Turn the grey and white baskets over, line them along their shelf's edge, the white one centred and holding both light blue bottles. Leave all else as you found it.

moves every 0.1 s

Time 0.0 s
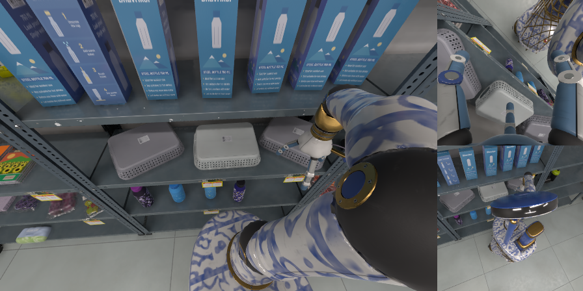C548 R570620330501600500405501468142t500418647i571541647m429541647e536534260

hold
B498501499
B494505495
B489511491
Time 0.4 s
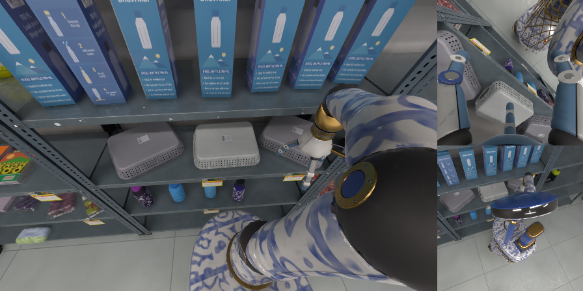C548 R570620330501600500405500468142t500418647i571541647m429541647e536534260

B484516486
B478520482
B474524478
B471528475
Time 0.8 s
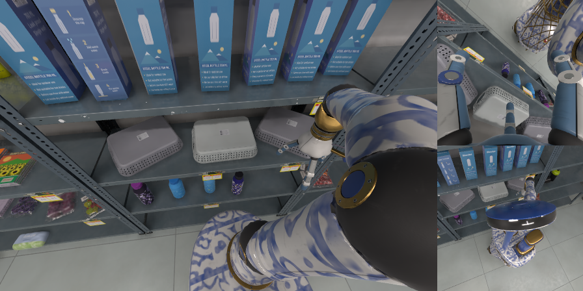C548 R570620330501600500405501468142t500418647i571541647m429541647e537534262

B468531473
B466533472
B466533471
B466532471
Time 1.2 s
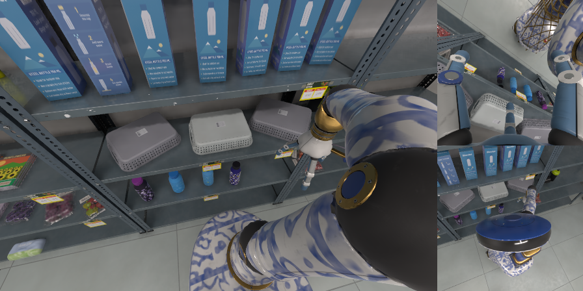C548 R570620330501600500405501468142t500418647i571541647m429541647e537534262

B467531472
B469530474
B472527477
B476522481
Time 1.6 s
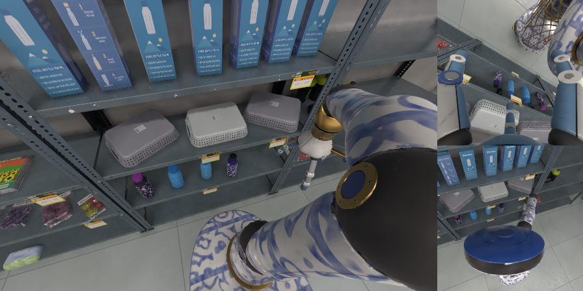C548 R570620330501600500405501468142t500418647i571541647m429541647e537534262

B481517484
B486513488
B492508493
hold
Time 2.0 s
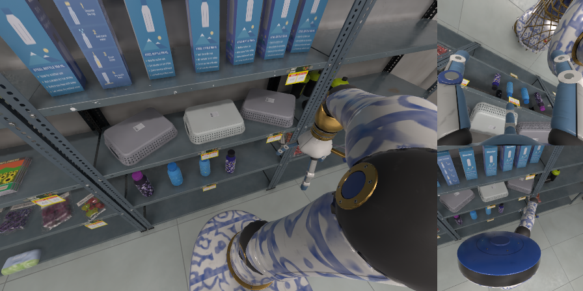C548 R570620330501600500405501468142t500418647i571541647m429541647e536534260

hold
hold
hold
R492500503502501501500t500504500i496498500m504498500
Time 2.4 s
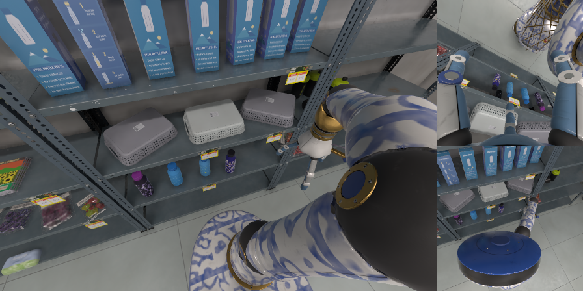C548 R570620330501600500405501468142t500418647i571541647m429541647e536534260

R482502508503503502500t500510500i492495500m508495500
R469503514505506503500t500505501i496498501m504498501
R457504519507508503500t500510503i486492504m514492504
R449504522509509504500t500501499i498499499m502499499
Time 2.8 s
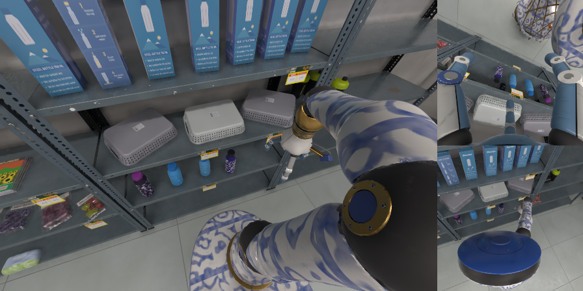C548 R555621337498600509403500477124t500429649i560535649m440535649e536534257

R447504523510509506500
R446505524509509507500t500499498i503502497m497502497
R445505524509509507500t500505501i495497501m505497501
R445505523509509508500t500515502i481489502m519489502
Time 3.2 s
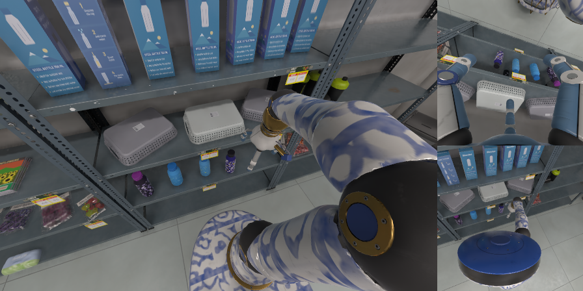C548 R532624348492597522401494490120t500431647i558534648m442534648e536534257

R445504523509509509500t500500499i501501500m499501500
R444505521509509510500
R443504520509509511500t500492499i511506498m489506498
R444503518509510511500t500497500
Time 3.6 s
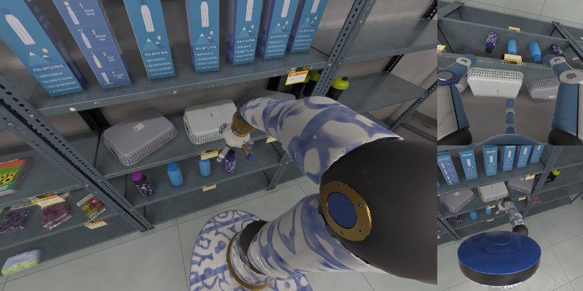C548 R508625358483592536402481502124t500429647i560535647m440535647e533533262

R443504518509510512500
R442504518509509513500
R443503518508508514500
R443503518508508515500
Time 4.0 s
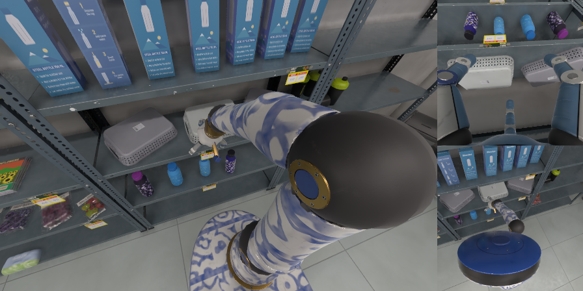C548 R483627366473583549408463512126t500429647i561535647m439535647e528533270

R445502518507508515500
R456501514506506513500
R468500510504504510500
R474499508503503509500
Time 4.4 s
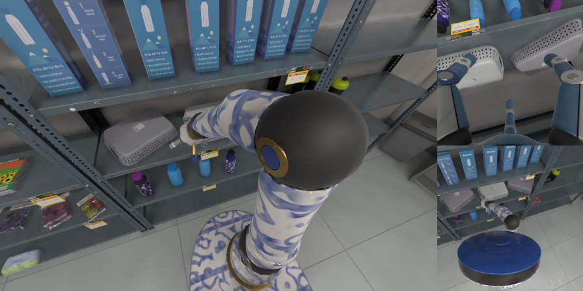C548 R466628372465574557416448516126t500429647i562535647m438535647e521533278

R474499507503502508500
R475500507503502508500e497502516
R475499508503502509500e503503521
R474498510503503510500e506504526
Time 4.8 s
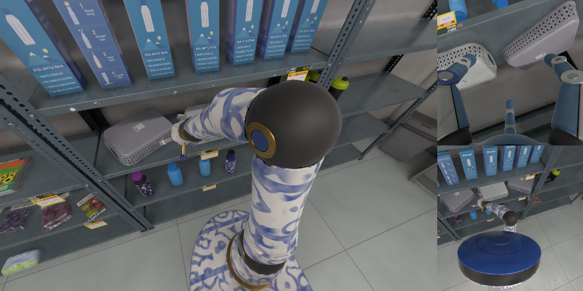C548 R456628376459567561424438517126t500429647i562535647m438535647e520534285

R471498509502502510500e504506526
R471499509502502510500e502507527
R465500514502502514500e503512538
R455500518503503519500e505519553
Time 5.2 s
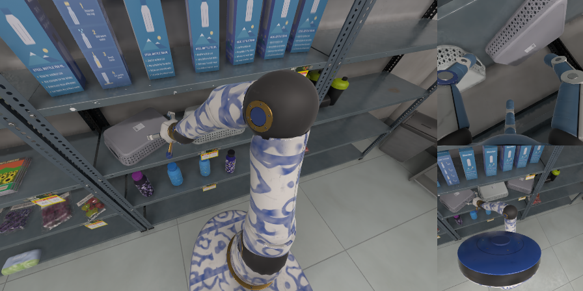C548 R442627381450558564436425518126t500429647i562535647m438535647e520537297

R451499522503502522500
R452498522502501524500
R456497522501500525500
R459498521500499524500
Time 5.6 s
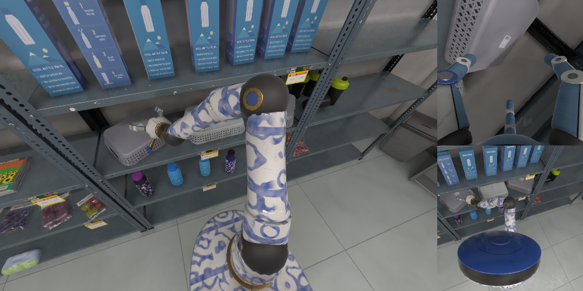C548 R422626390436538567465408518126t500429647i562535647m438535647e522550322

R467499517500499519500
R477499511500499514500
R488499505500498508500
hold
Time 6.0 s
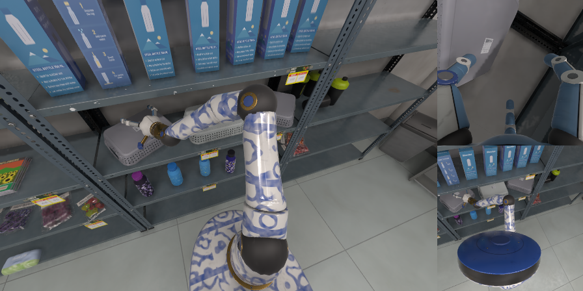C548 R414626395429527565481404518126t500429647i562535647m438535647e523563335

hold
hold
R494500506
R487500513
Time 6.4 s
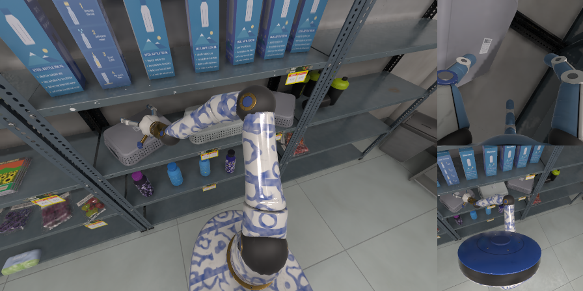C548 R412626396429526565481404518126t500429647i562535647m438535647e522564336

R477501523
R468500532501499501500
R462500537
R460500539
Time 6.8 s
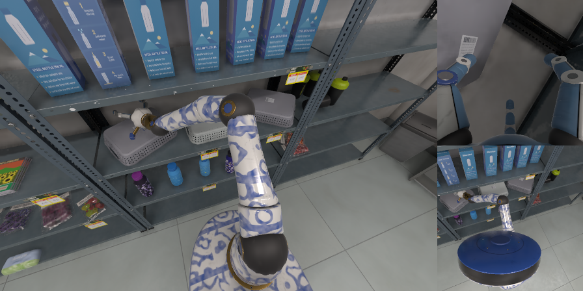C548 R398626410428526565481403517126t500429647i562535647m438535647e512572340

R461501538
R464504536500499500500
R470507529
R476511521
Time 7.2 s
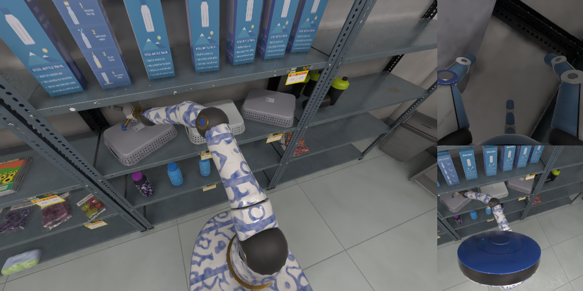C548 R384629424427526564480403517126t500429647i562535647m438535647e495584342

R485513513
R493514507
hold
R502499498
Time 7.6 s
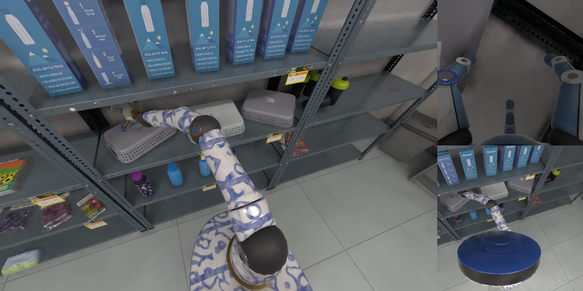C548 R381633427428526564481403517126t500429647i562535647m438535647e490592342

R509489492
R517483485
R528484477e535469500
R536489468e544468500
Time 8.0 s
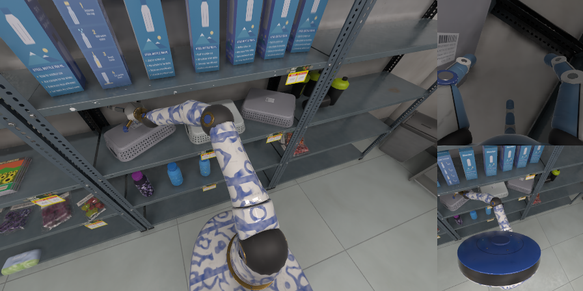C548 R390627419428525564481403517126t500429647i562535647m438535647e499582342

R543493463
R546496460
R547499459
R546501460
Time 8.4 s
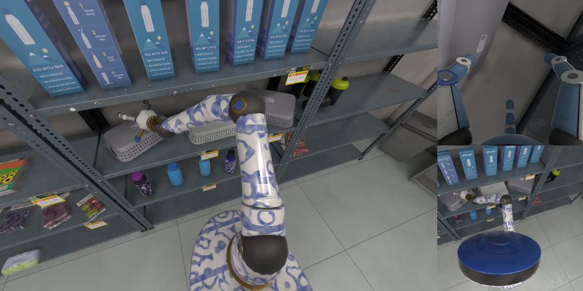C548 R409626402428525564481403517126t500429647i562535647m438535647e518569339

R540507465e534486491
R531516473e525498498
R519529483500500500500e514512509
R511540491e504525518
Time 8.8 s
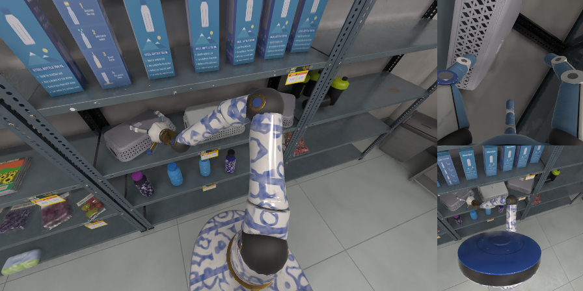C548 R421634392428525564481403517126t500429647i562535647m438535647e529567338

R505545496e499532521
R503542498e498533519
R502532498e498526514
R501521499e498517509
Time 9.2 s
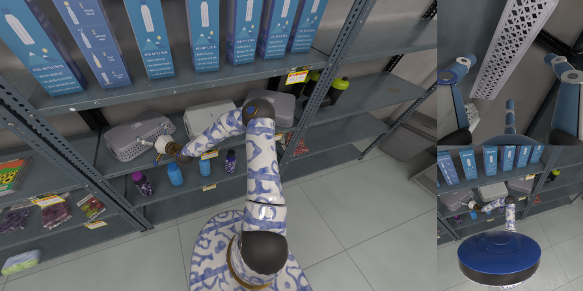C548 R422650390428525564481403517126t500429647i562535647m438535647e528580346

R500510500
hold
hold
hold
R492502507501500500500t500506500i495498500m505497500
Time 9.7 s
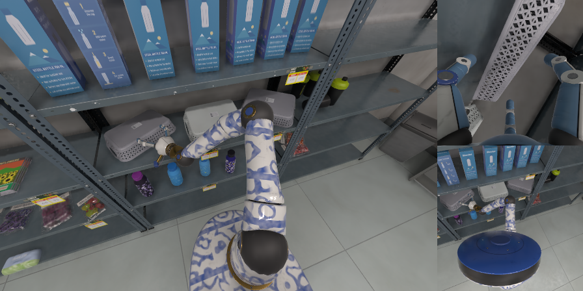C548 R422652391428525564481403517126t500429647i562535647m438535647e528582347

R484504515502501501500t500512500i491495500m509495500
R480504519503501504500t500512500i490494500m510494500
R480502518505500506500i490494500m510494500
R482502516505500506500t500504500i490494500m510494500
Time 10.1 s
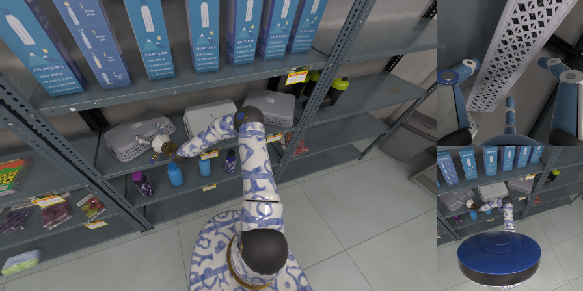C548 R414653398427519566486402512102t500442647i551529647m449529647e522590350

R485501513504500505500t500503500i490494500m510494500
R491498508503500503500t500505500i490494500m510494500
R497495503t500507500i490494500m510494500
R500491500t500509500i490494500m511494500e505499500
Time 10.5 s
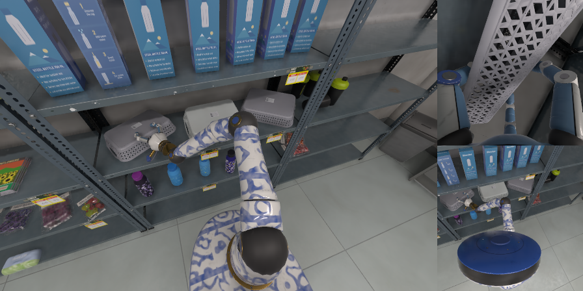C548 R410653401426513566490401508083t500446647i541523647m459523647e519595351

R501487500500500501500t500495500i489494500m511494500e505496499
R501485500i489494500m511494500
R499484500i489494500m511494500
R499484500t500510499i495497498m505497498
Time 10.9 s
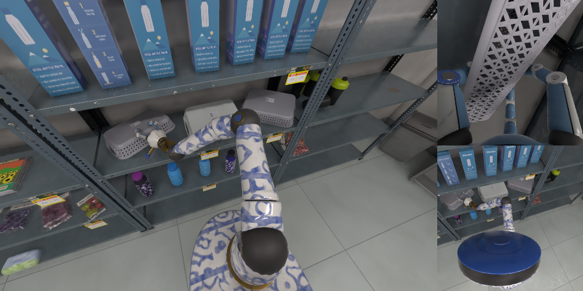C548 R410647402426512566491401508064t500442647i527515647m474515647e521591350

R500484500501500501500t500519498i491495495m509494495
R501483499t500523497i486492492m514492492
R501484499i488493494
R502484499501500501500t500516497i486491494m514491494
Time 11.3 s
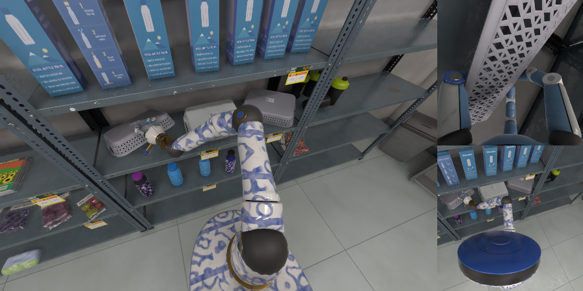C548 R410640401426511566492401507034t500463644i516511642m484511642e522587349

R503484498502500502500t500513498i488492496m512491496
R504483497502500502500t500511498i489492496m511492496
R504483496502500503500t500509499i490492495m510491495
R504483496503500503500
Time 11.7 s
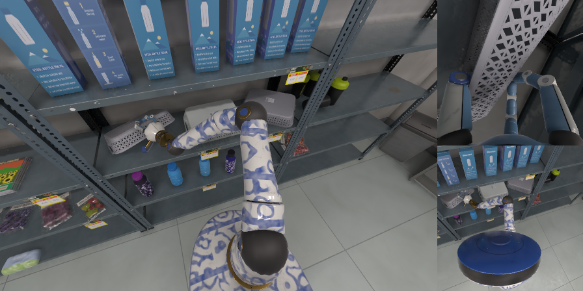C548 R411633400426506567495400504017t500473642i508508641m492508641e524583347

R505484496503500503500t500508499i491491495m509491495e508497499
R505483496503500503500t500506500i494493498m507493497
R505483496503500503500t500502501i497497500m504496500
R505484495503500503500t500499502i499499501m501499501
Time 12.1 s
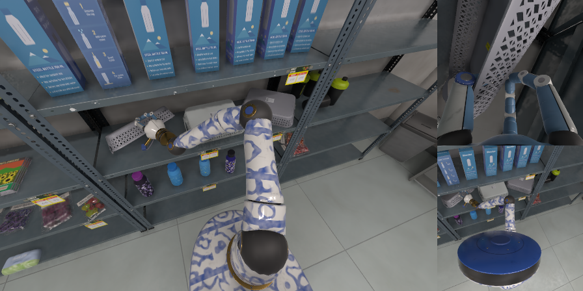C548 R413626399426500567500400499008t500478643i506503641m494503641e527581346

R506483494503500504500t500498502i500501502m500501502
R506483495503500504500t500497503i515510505m485510504
R505485495503500503500t500497503i515510504m484510504
R503490497t500497502i513508503
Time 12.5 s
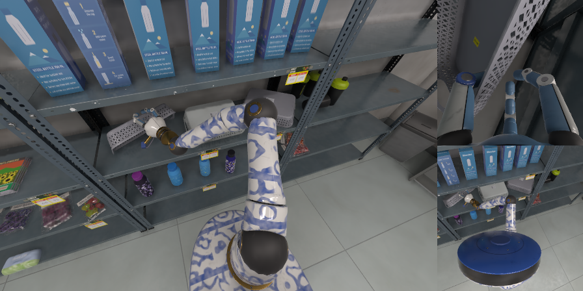C548 R416619396426493567505400495027t500474647i516509646m484509646e529579345

Rt500499501
hold
Rt500502500i499499500m501500500
Rt500503499i496497500m504498500
hold
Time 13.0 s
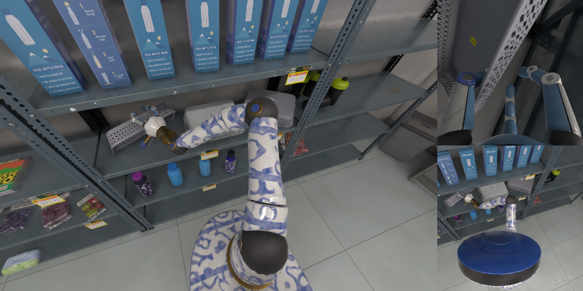C548 R416618396426493567505400495034t500473648i521512647m479512647e530578345

Ri495497500m504497500
Ri495498500m504497500
Ri495498500m504497500
Ri495497500m505498500
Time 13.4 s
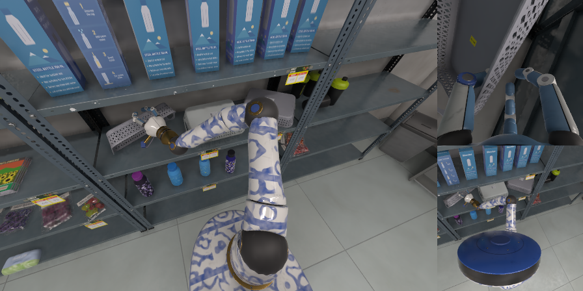C548 R416618396426493567505400495026t500474647i515509647m484509647e530578345

Ri495497500m505498500
Ri495497500m505497500
Ri495497500m505497500
Ri495497500m505497500
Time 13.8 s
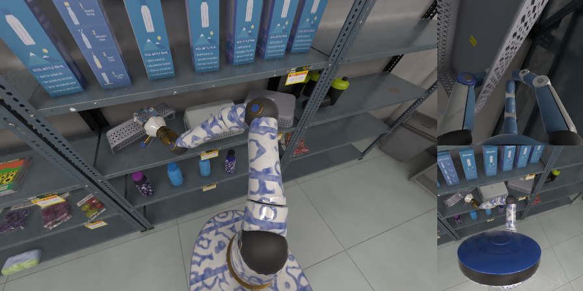C548 R416618396426493567505400495017t500474647i509506647m489506647e530578345

Ri495497500m505497500
Ri495497500m505497500
Rt500503499i497498498m502499498
Rt500509497i490495493m510495493
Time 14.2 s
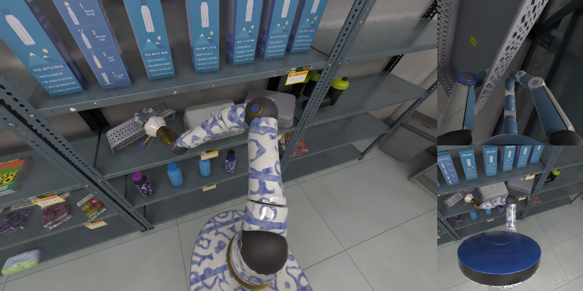C548 R416618396426493567505400495011t500474647i506503648m493504648e530578345

Rt500517493i481490485m519490486
Rt500522489i474486478m526486479
Ri475489479
Ri474488479m526489480
hold
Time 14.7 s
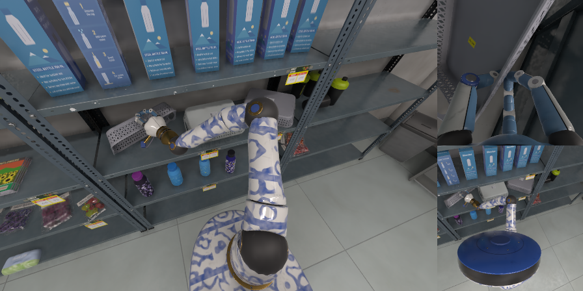C548 R416618396426492567505400494002t500483644i504499645m495499645e530578345

hold
R499497496499502499500
R498493492499504499500
R496488485499507499500t500516492
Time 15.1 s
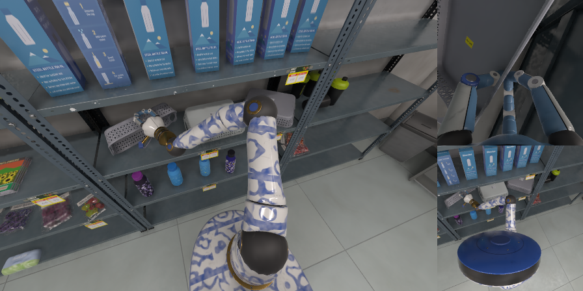C548 R415616394428493570505400495002t500483644i504499645m495499644e528576344

R494485480499511499500
R493483475498513498500
R492482473498514498500
R492484469499515499500e467487487
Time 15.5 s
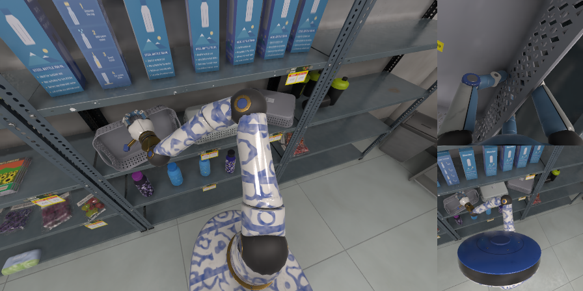C548 R413609384442496582502400496000t500486643i504498645m495499645e518567338

R492488465499517500500e463495489
R493492462498517499500e461497488
R496493458496516498500e464497486
R502493457491511496500e479491486
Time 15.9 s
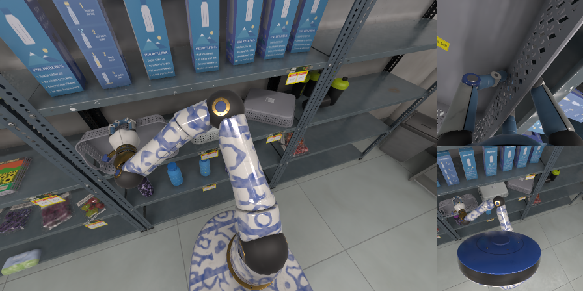C548 R411606368461501592499400501000t500486643i504498645m495499644e504565333

R508494458486506494500e495486486
R511493462481503493500e508484488
R511494466477502491500e515486492
R511496469475501490500e516490496
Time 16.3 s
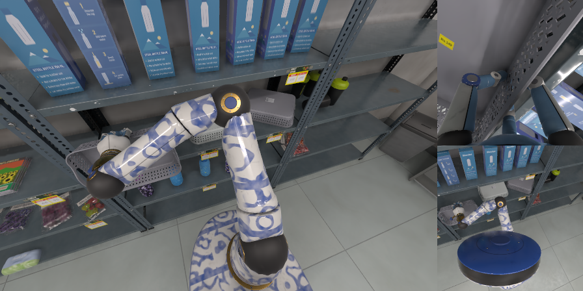C548 R416605352467532589488405529001t500485643i504498645m495499644e505559328

R511497471473501491500e515495501
R514498474471502493500e514501505
R519499476469505495500e514505509
R525500477468508497500t500515492e514508511
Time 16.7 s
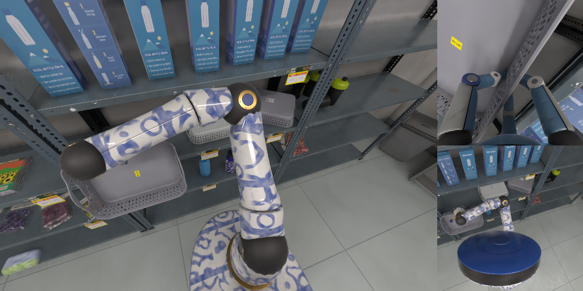C548 R423606340475568569483427566001t500485643i504498645m495499644e512559330

R529502477468512499500e515510512
R529503481470517501500
R527502486472521503500
R523501493476527505500
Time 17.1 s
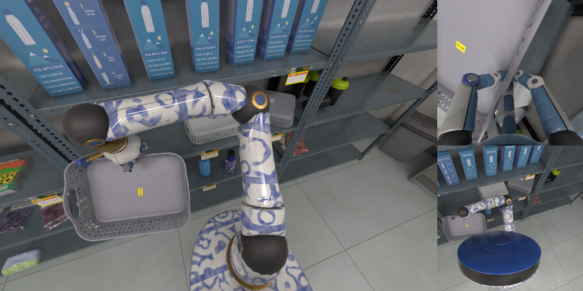C548 R435608332485590540506460592001t500485644i505498645m495500645e518563334

R520501498480532507500
R518501500483535507500
R517501502484536506500i473489479e514502502
R515501502486537506500e512501501
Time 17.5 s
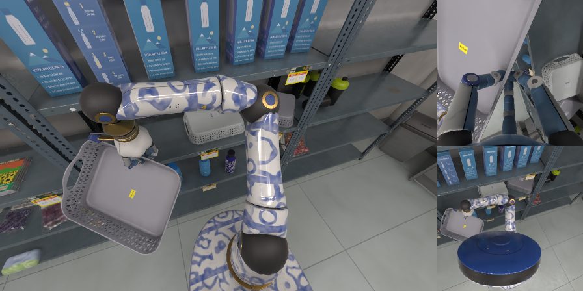C548 R443609332492597523555485582001t500484644i505498645m495500645e524563335

R512501502489537506500
R508502501492538506500
R504503502494538506500
R501503502497538507500
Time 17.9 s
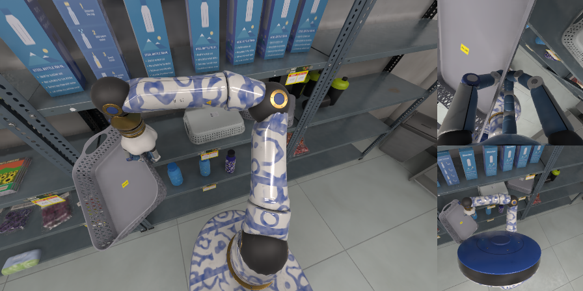C548 R446610332494598517591499541001t500484644i505498645m495500645e529560332

R500503501498538507500
R500503501498539508500e505488487
R500504502499539509500
R498506504501538509500m525488480
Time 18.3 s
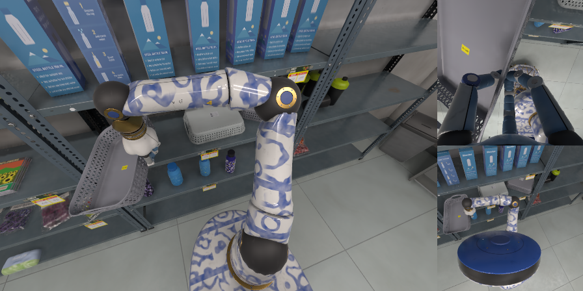C548 R445612333493598520598510484001t500484644i505498645m495500645e530554326

R496508505502536510500
R492512508505534512500
R490515512508533514500e497485480
R488517513510532516500e494485479
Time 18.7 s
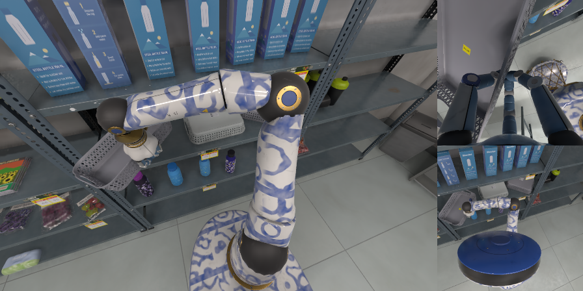C548 R442618338489594532575529441001t500484644i505498645m495500645e529548318

R488517513510531518500e490485477
R488517513509529519500
R489515512508526518500
R491511509507520515500
